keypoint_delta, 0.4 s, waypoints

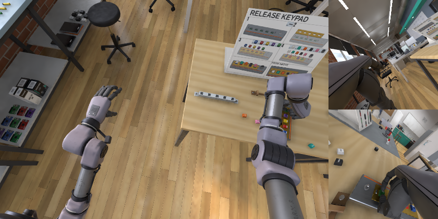R 605 660 245, 0 100 0, 87 0 -50, 5, tips 15 30 108, 22 54 109, 5 45 63, -12 43 56, -28 40 51. L -212 575 260, 22 77 59, -20 63 -75, 96, tips 15 12 123, 26 -105 124, 5 -106 125, -16 -106 122, -40 -102 103. Base. Camera 683, 0 93 36, 100 0 0

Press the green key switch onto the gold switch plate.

R500487499494500504505500498t500494500i500507500m500499502r500499502l500499501 L500500500t500500500i500500500m500500500 B500500500
